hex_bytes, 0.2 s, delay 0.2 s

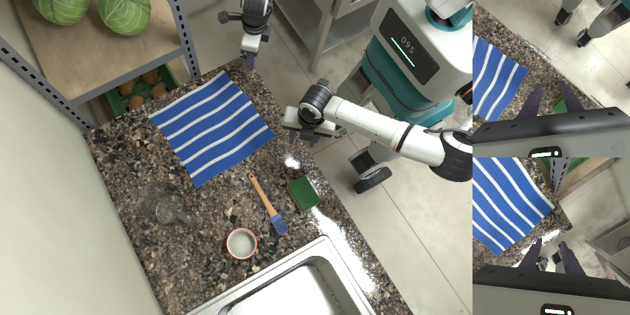R 19 1036 649, -2 100 2, 22 -2 97, 48. L 160 1037 372, 1 100 0, 97 -1 -22, 48. Camera 1147, -3 95 30, 100 3 0

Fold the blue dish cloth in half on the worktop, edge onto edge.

9A97A08F17FA815983B868EE69E8D48017F7633B85
